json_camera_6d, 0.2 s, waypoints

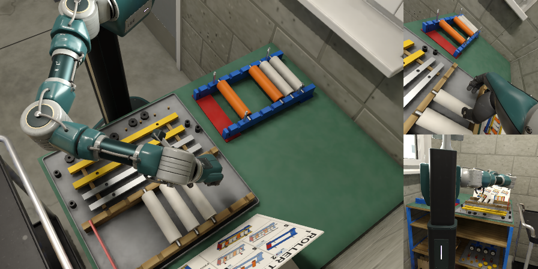R -6 121 971, -14 55 82, 81 -41 41, 42, tips 15 18 124, 24 75 125, 6 75 125, -10 40 66, -22 39 59. Base. Camera 1013, 5 -51 -86
{"arm": {"position": [-0.006, 0.121, 0.971], "rotation": [-0.566, -0.724, 0.395, 0.813, -0.412, 0.411], "gripper": 0.042, "thumb": [0.015, 0.018, 0.124], "index": [0.024, 0.075, 0.125], "middle": [0.006, 0.075, 0.125], "ring": [-0.010, 0.040, 0.066], "little": [-0.022, 0.039, 0.059]}, "base": [0.000, 0.000, 0.000]}

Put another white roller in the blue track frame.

{"arm": {"position": [-0.015, 0.147, 0.990], "rotation": [-0.565, -0.727, 0.389, 0.813, -0.412, 0.411], "gripper": 0.042, "thumb": [0.014, 0.018, 0.124], "index": [0.024, 0.075, 0.125], "middle": [0.006, 0.075, 0.125], "ring": [-0.010, 0.040, 0.066], "little": [-0.021, 0.039, 0.059]}, "base": [0.000, 0.000, 0.000]}
